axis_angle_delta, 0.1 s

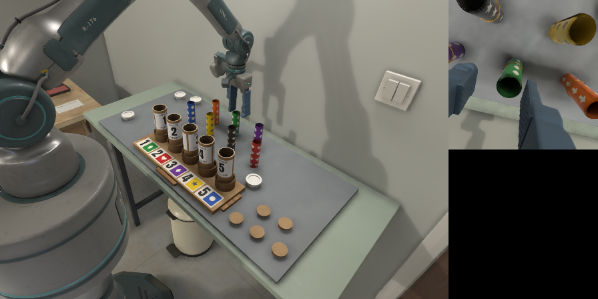R 629 221 126, -1 0 -100, -31 95 0, 53. Base. Camera 191 -571 667, 35 69 -63, 90 -43 3

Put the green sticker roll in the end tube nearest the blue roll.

position: 0.1 -0.3 -1.3; rotation: 0.37 -0.93 0.01 0.2; gripper: 4.5
base: 0.0 0.0 0.0
